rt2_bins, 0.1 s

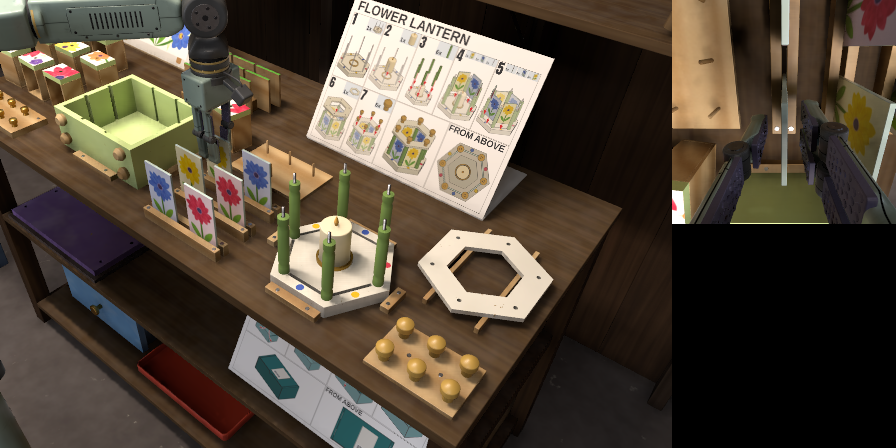R 712 -114 97, 0 0 -100, -92 40 0, 28. Camera -140 -526 701, 75 17 -64, 25 -97 4

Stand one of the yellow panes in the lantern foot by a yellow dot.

0 128 128 128 128 128 128 254
